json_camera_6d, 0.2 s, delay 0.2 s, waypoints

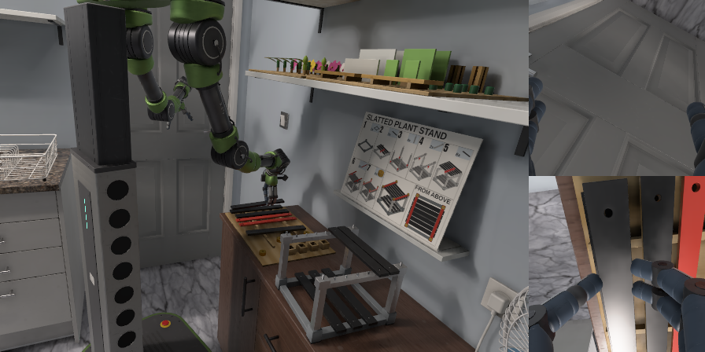R 19 117 1571, -8 94 32, 38 33 -86, 25, tips 0 -22 145, 12 20 146, -12 20 146. L -497 -315 1949, -6 68 73, -76 45 -47, 126, tips 0 75 145, 12 -74 147, -12 -74 147. Base. Camera 1471, 8 -94 -32
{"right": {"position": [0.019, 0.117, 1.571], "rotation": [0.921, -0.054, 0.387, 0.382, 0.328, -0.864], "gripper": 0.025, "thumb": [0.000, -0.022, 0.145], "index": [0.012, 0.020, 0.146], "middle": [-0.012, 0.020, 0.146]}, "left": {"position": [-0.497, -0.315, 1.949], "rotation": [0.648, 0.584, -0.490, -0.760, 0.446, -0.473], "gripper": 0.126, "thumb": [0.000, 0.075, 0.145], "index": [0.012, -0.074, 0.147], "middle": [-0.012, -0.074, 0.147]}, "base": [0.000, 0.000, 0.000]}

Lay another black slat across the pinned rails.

{"right": {"position": [0.062, 0.121, 1.477], "rotation": [0.979, 0.017, 0.202, 0.182, 0.365, -0.913], "gripper": 0.011, "thumb": [0.000, -0.009, 0.140], "index": [0.012, 0.008, 0.143], "middle": [-0.012, 0.010, 0.143]}, "left": {"position": [-0.497, -0.315, 1.948], "rotation": [0.648, 0.584, -0.489, -0.760, 0.447, -0.472], "gripper": 0.126, "thumb": [0.000, 0.075, 0.145], "index": [0.012, -0.074, 0.147], "middle": [-0.012, -0.074, 0.147]}, "base": [0.000, 0.000, -0.001]}
